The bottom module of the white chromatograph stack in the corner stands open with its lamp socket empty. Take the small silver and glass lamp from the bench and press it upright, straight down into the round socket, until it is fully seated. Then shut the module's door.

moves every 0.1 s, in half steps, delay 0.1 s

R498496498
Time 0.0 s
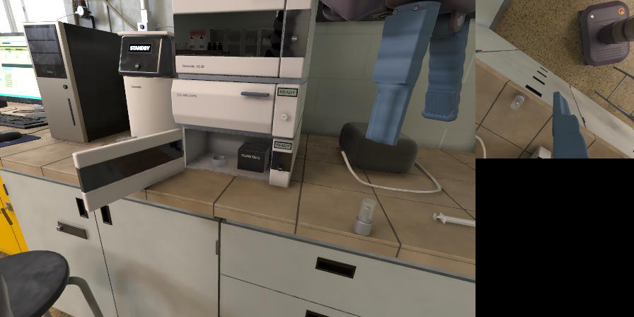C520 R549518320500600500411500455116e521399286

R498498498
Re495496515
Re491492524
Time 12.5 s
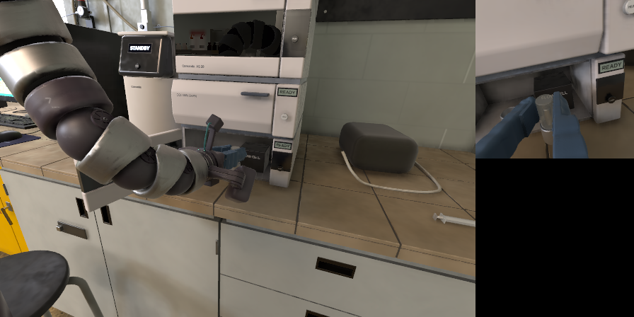C520 R504553402542516589591500458025e434496332

R442494565498486500500e503474514
R451496557498488500500e510478516
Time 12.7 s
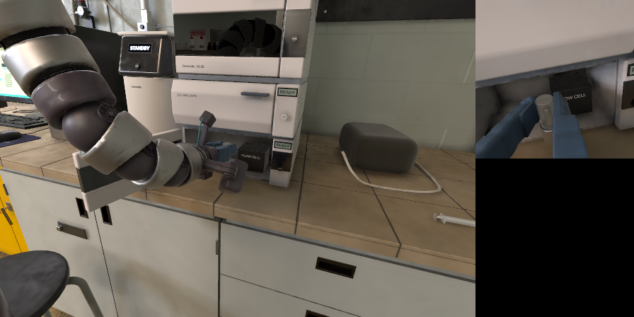C520 R500552408538517591592500461025e434492334

R467498546498490500500e522482520
R478496541500492502500e524486516
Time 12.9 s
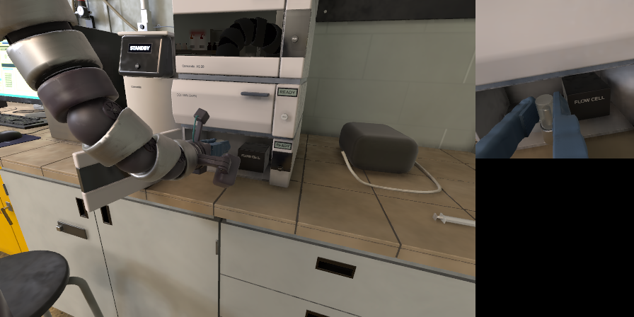C520 R493552416534517592594499465025e434490336

R485496538e521492514
R493498534500496500500
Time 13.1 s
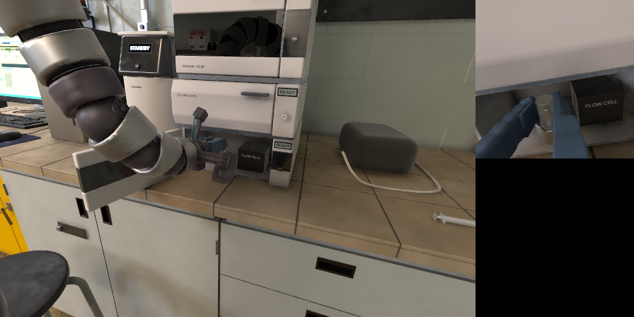C520 R491552421532517593594500467025e437489338

R499500537
R502502538
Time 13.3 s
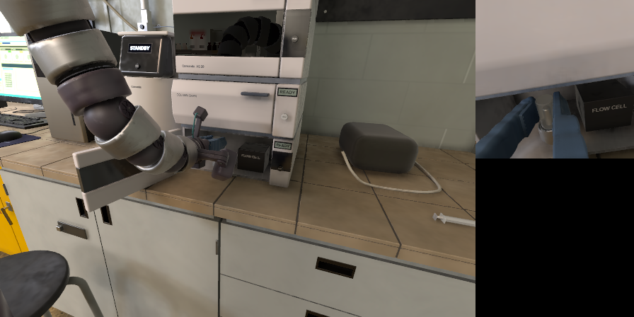C520 R491552425532517593595500468025e439488339

R503502536
R502498530
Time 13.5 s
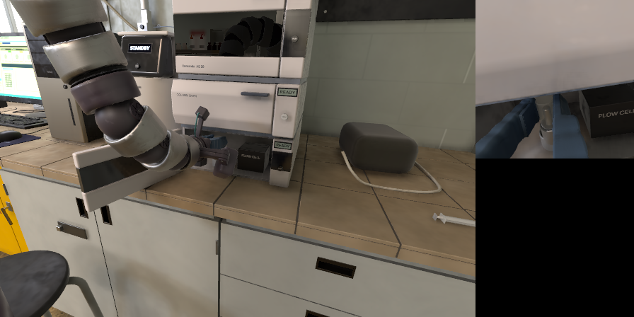C520 R491553430532517593595499468025e442488341

R502498522
R502498510
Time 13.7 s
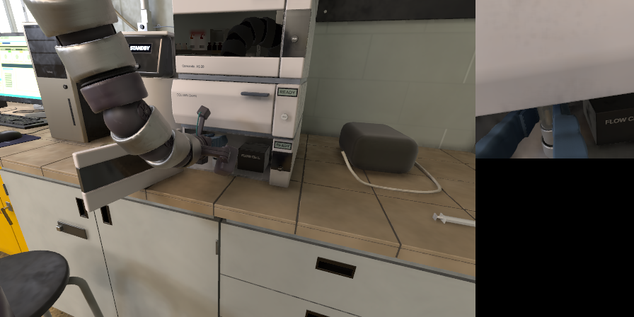C520 R491553434531517593595500468025e445487343

hold
hold
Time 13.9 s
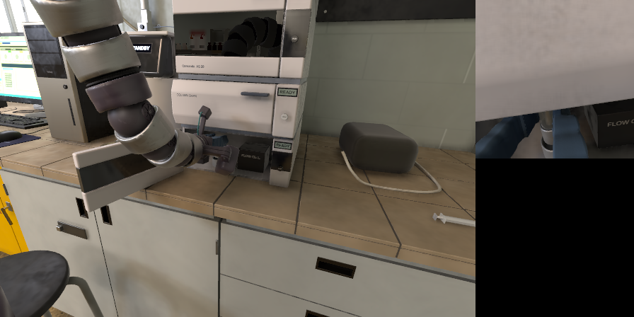C520 R492553435531517594595500469025e447487343

hold
R499500496500500502500
R501504496
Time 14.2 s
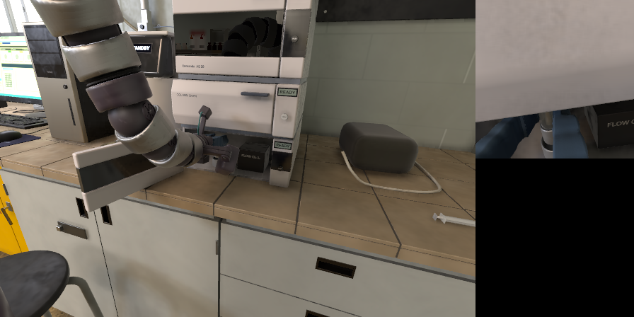C520 R492553434531517594595500469025e447487343

R501510496
R499514496
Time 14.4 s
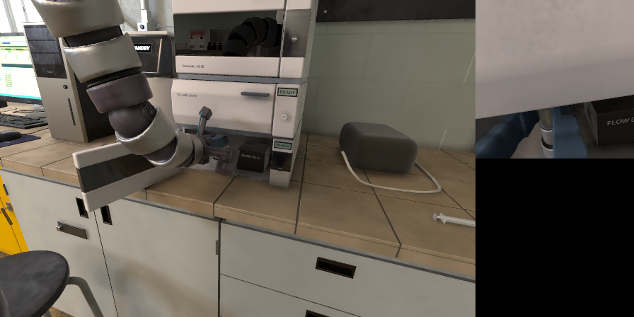C520 R492554434531517594595500469025e447488343

R499516496
R499520496
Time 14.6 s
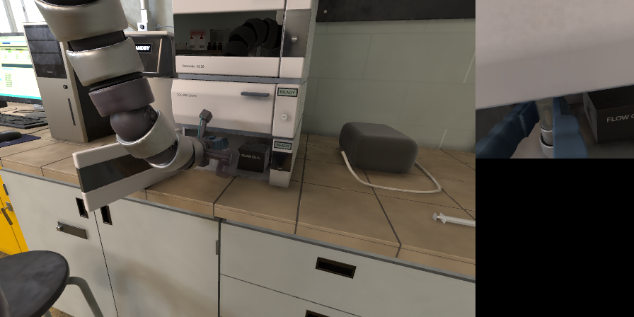C520 R492556434531517594595501469025e448489344

R499524496
R499528496
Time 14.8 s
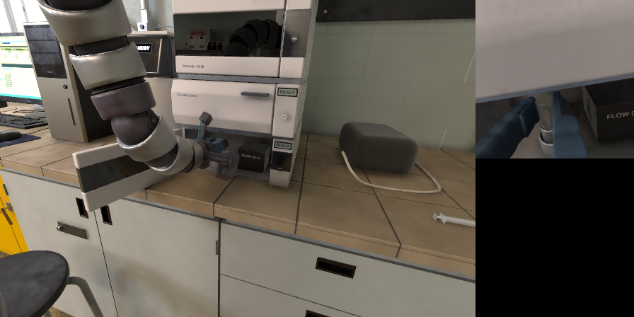C520 R492557434531517594595501469025e449491344

R499526496
R499522496
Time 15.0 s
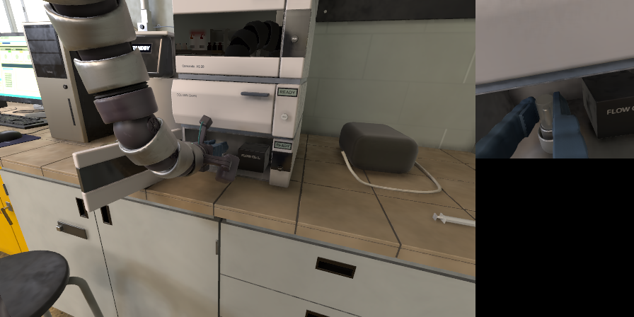C520 R492559434531517594595501468025e451492344

R499518496
hold
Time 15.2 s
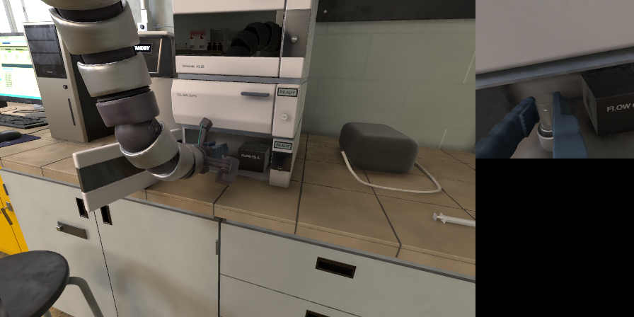C520 R492560434531516594595501469025e452493345

hold
R499506496
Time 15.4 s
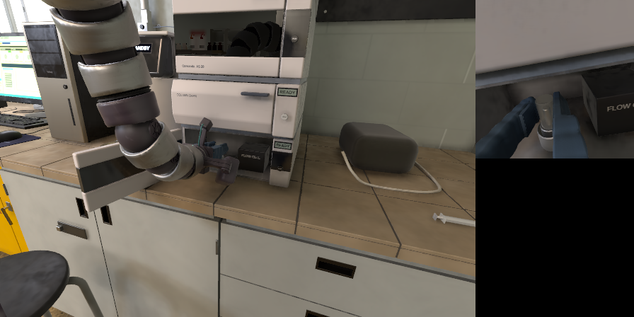C520 R492560434531516594595501469025e452493345

R499496496
R499492496
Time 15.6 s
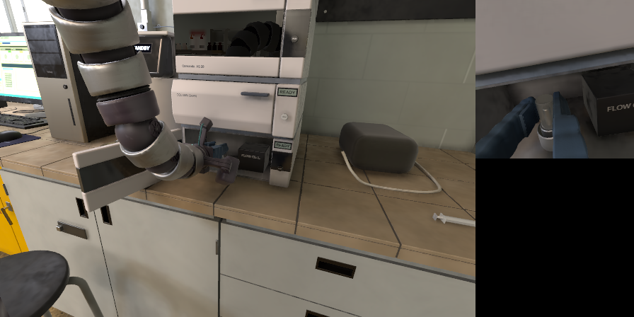C520 R492560434531517594595501469025e451493345

hold
hold
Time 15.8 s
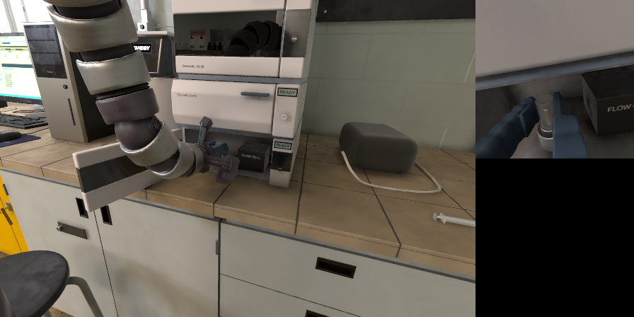C520 R492560434531518594595500469025e451492345

R499494494
R499496494500500500515
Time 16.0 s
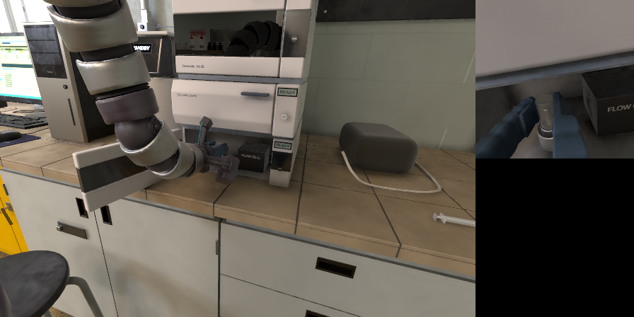C520 R492560434531518594595500469025e451492345

hold
hold
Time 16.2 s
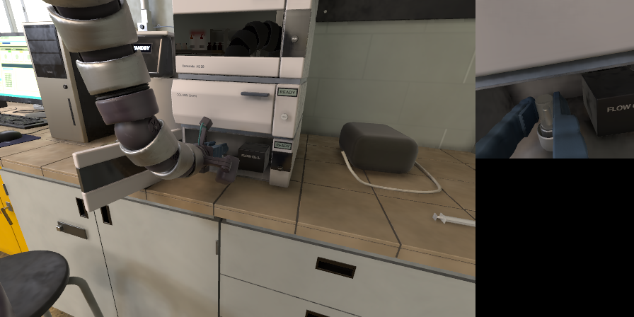C520 R492560434531517594595500469032e451492345

hold
hold
R498496488
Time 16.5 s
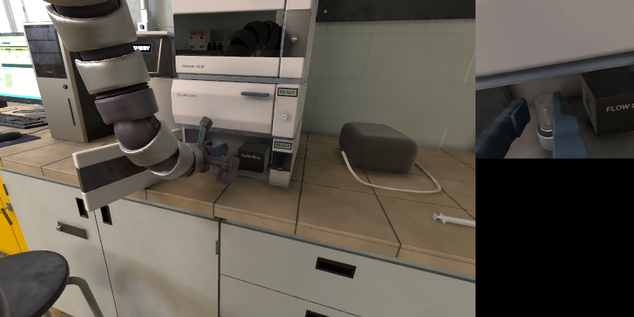C520 R492560434531518593595500469040e450492344

R497496476
R492492461
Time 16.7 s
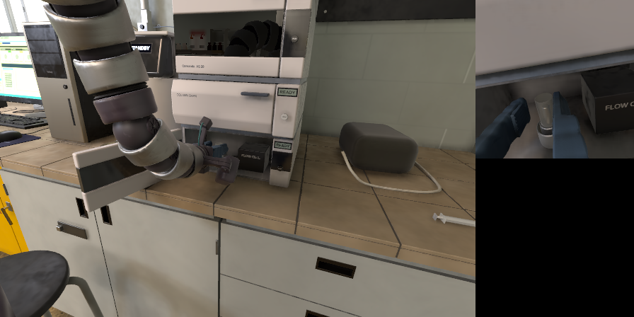C520 R492560433531518594595500469040e450492344

R485490448498502500500
R479488429496502501500
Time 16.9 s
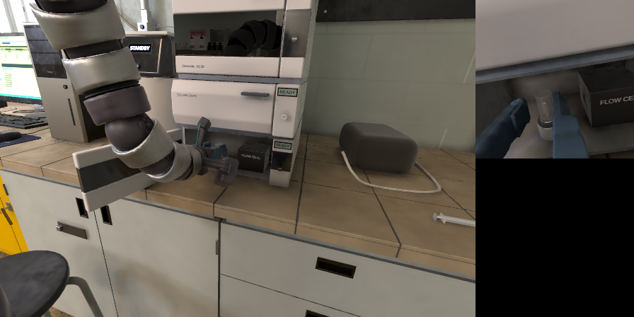C520 R490560428530518594595501469040e447492343

R474484415496502501500
R476482415e412508459
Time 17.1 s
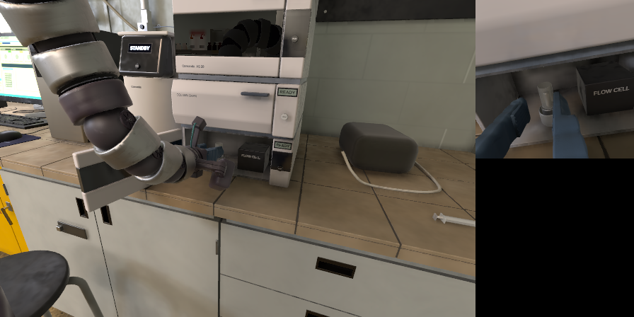C520 R488559420530521593595501470040e439491339

R476482421498502500500
R482486442
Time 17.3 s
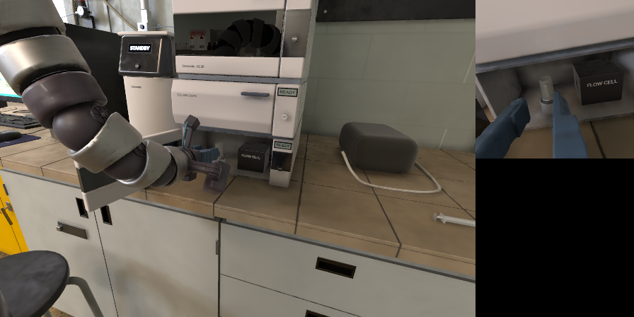C520 R485557411529522593595501470040e430492335

R488492464500504500500
R496496480
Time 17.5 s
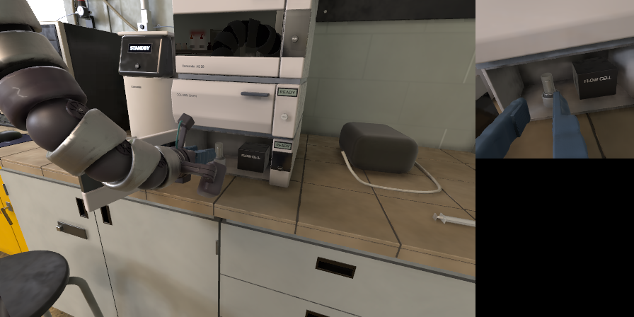C520 R483556405529523593595501470040e425493331

hold
hold
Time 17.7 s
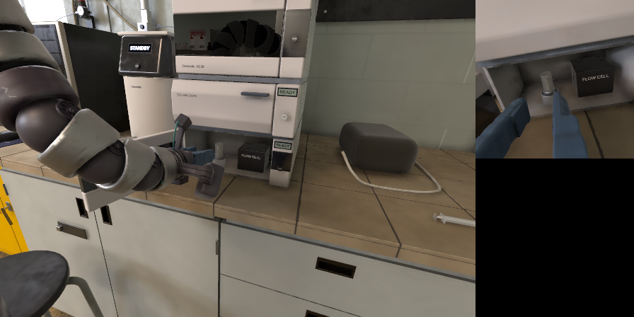C520 R483556404530523593595501469040e422493331

hold
R493492495496502501460
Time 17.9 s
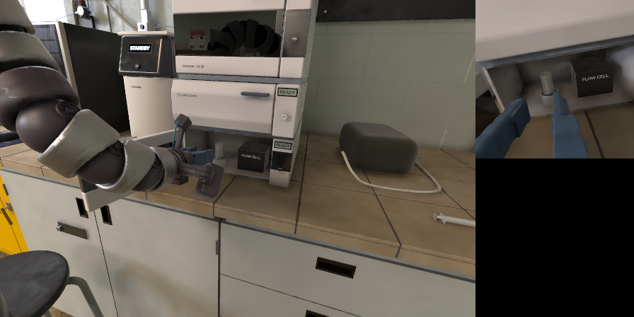C520 R483556404531523592595501469040e422493331

R484484491493504504500
R468472484487510507500
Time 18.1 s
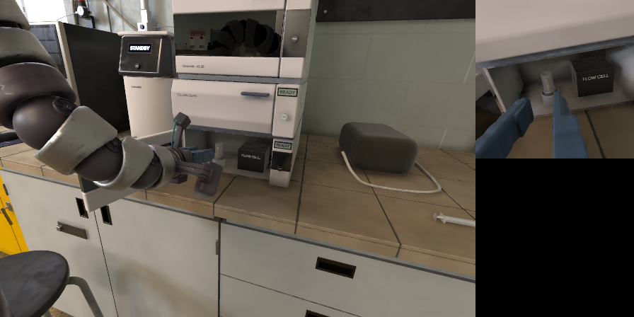C520 R482556404531525592595501468026e421492330

R457462478480514510500
R448454474474518512500
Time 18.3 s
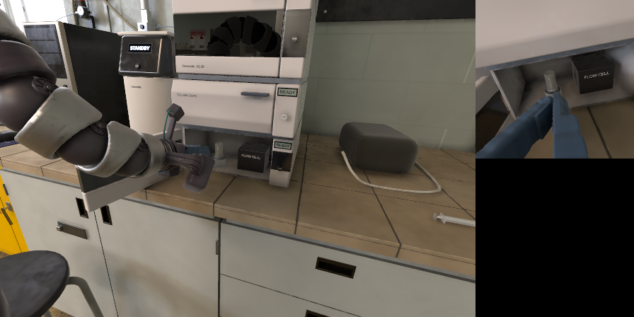C520 R480554403533529590594502466000e416487328

R445450471472520514500
R443450469472520514500
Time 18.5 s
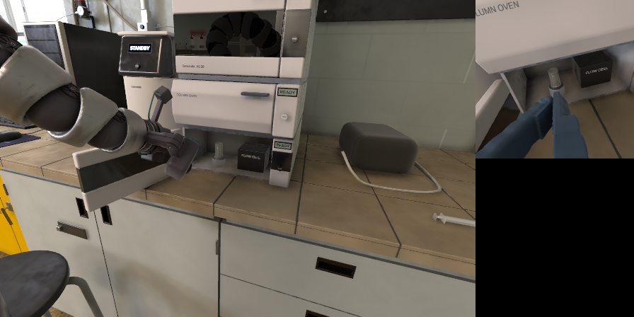C520 R474549400536538585592502460000e408475323

R443450469470520514500
R439452472470520514500e469392447
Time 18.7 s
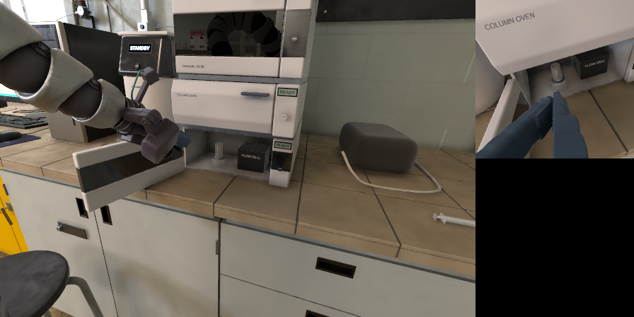C520 R466543396540551576588503452000e402462316

R436452476472520514500
R427458484474520513500
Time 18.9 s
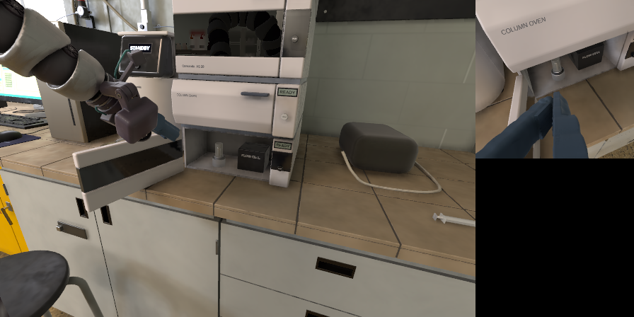C520 R459538393542560568584502446000e398451310

R420466490478518513500
R418480499482518512500
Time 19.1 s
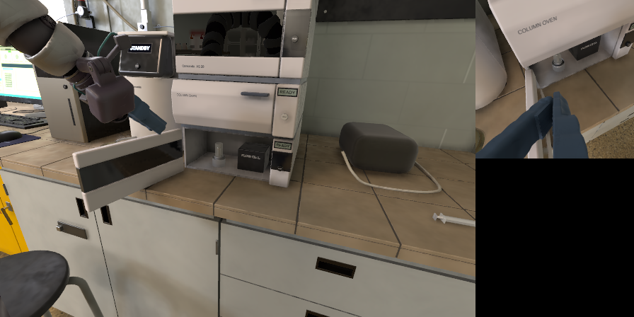C520 R453535392544566561581501441000e394446304

R417486511487518509500
R423494522493514504500
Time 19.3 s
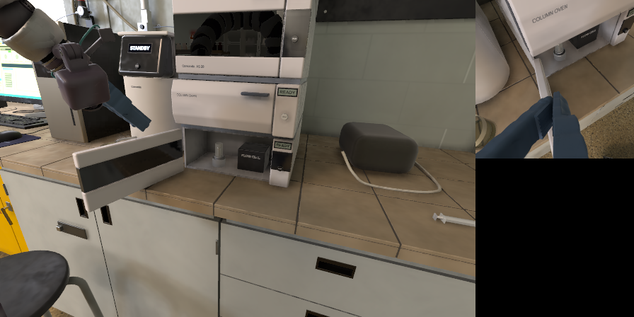C520 R441532392546572552575500434000e391445302

R435516520495512505500
R454538514497510505500
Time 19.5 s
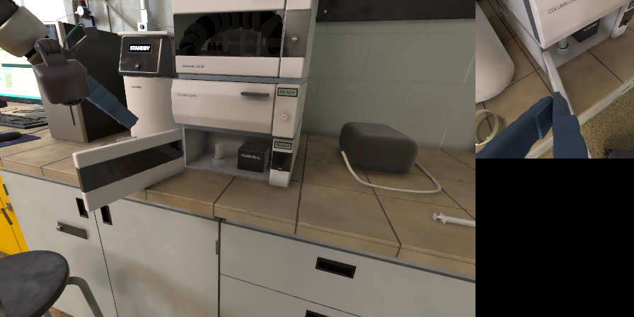C520 R435532394548573549572499431000e390444305

R482560504498506502500e500524539
R500566498e498528531
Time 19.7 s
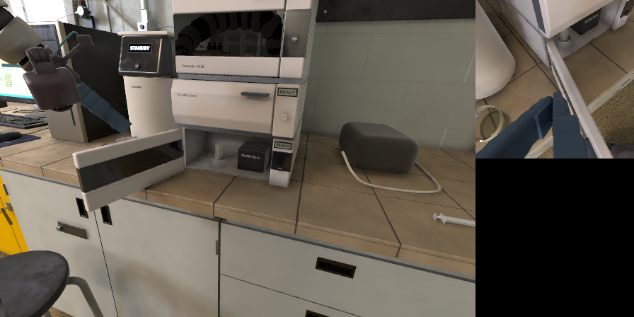C520 R429538396550574546568499427000e390446309

R507552493e498520519
R505530495e499510515
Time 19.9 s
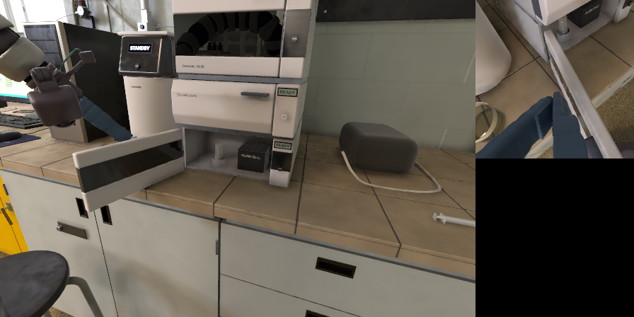C520 R429545395550574545568499427000e390449313

R501510496
hold
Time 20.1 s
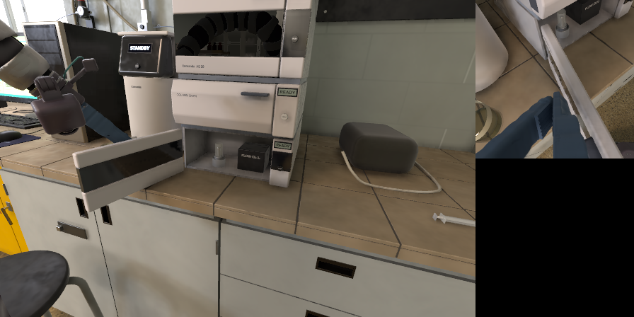C520 R430547395550574545568499427000e390450314

hold
hold
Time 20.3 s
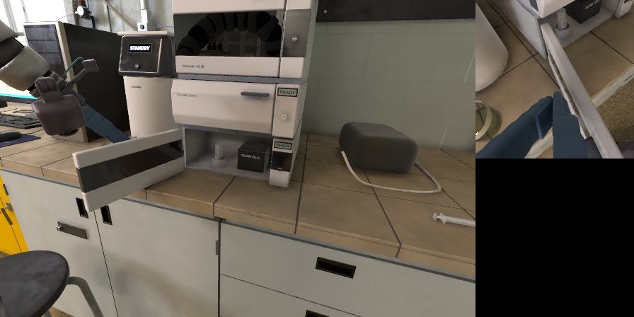C520 R430548395549574545568499427000e390450314

R511496494
R526496487502498500500
R548496474504496499500
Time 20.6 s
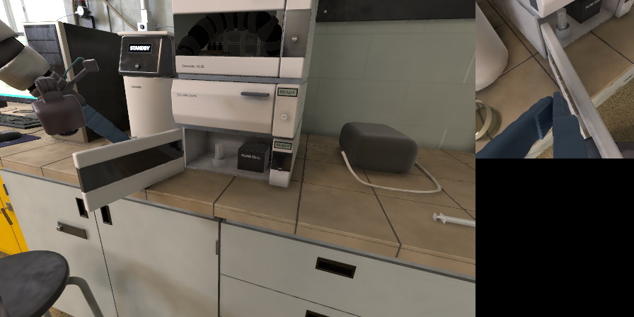C520 R430548395549574546568499427000e390450314

R564496464504494497500
R578496462503492495500
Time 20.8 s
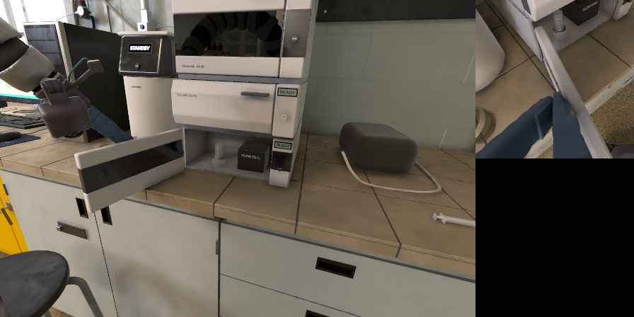C520 R433548393549574547569500428000e390450312

R581498467505492495500
R585500476505492495500
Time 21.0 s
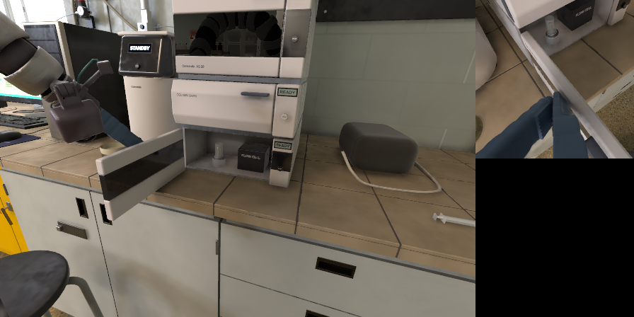C520 R443548388547573550572500431000e390449309

R589500486505492495500
R589502498505492495500
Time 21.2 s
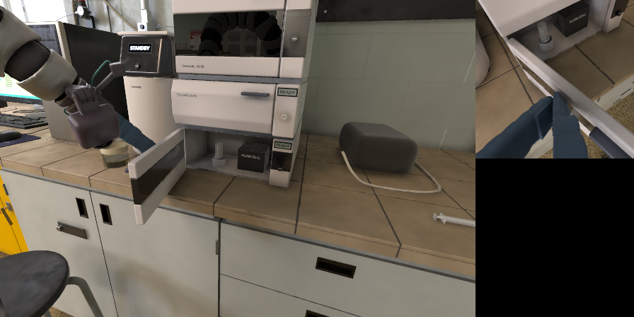C520 R452549386547571553574501433000e393451309

R586504509505492495500
R588506519505492495500
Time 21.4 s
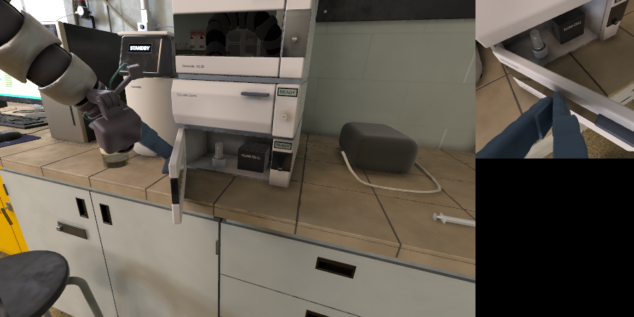C520 R461549385546569556577501436000e396454310

R583508528505492495500
R576508540505492495500
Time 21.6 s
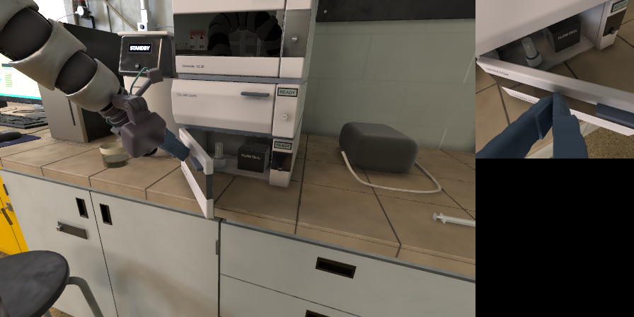C520 R471550387545568558579500438000e402458313

R569508547507492496500e562526544
R563510550507492496500e571516549
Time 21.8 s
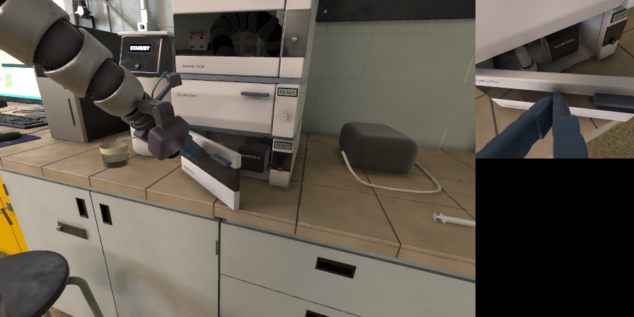C520 R479552391545567560580500440000e408461317

R557508548507492496500
R537506541505492497500
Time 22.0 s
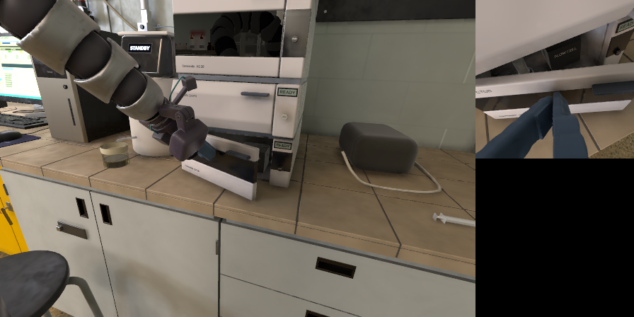C520 R486553397544565562582500442000e415463323

R521504532
R515502523504496499500
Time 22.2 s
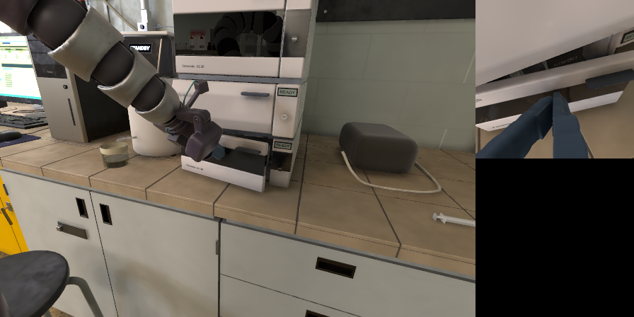C520 R491554402543563564583500445000e421464326

R511500522
R508500521
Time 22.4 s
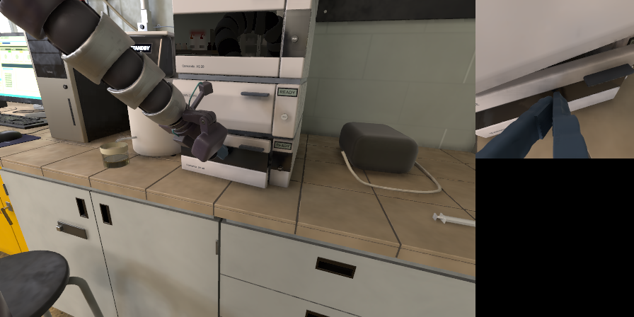C520 R493555405543563565584500445000e424465328

R506498517502498500500
R506496507
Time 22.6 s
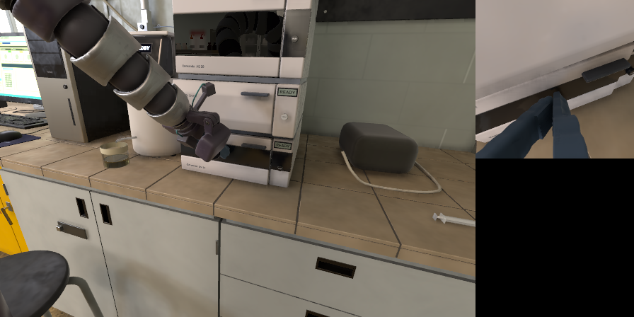C520 R494555407542562566584500446000e427465329

R502496500
hold
